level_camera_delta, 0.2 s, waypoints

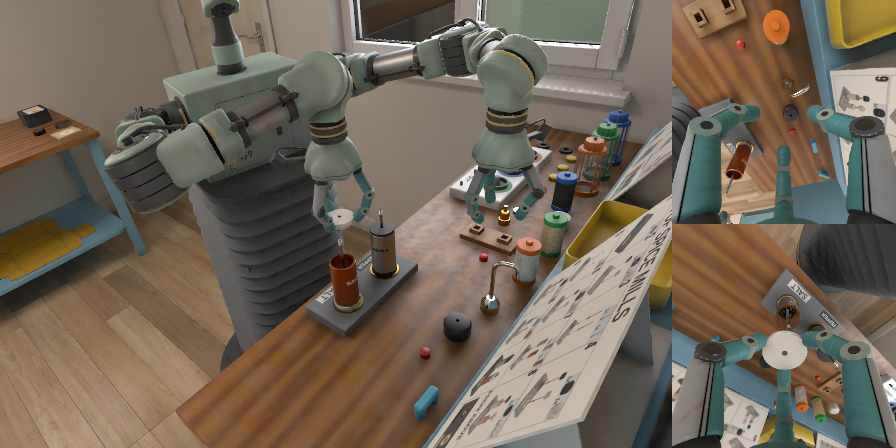R -44 435 664, 0 100 -1, 53 1 85, 46, tips 0 -30 146, 27 15 146, -27 15 146. L 230 445 655, 0 100 0, 85 0 -52, 61, tips 0 39 146, 34 -19 146, -33 -19 147. Base. Camera 680, -6 56 82, 99 11 0

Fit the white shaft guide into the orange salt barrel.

R509505508500500500485t500510497i487492495m513493495 L500500500500500500499t500500500i500500500m500500500 B500500500
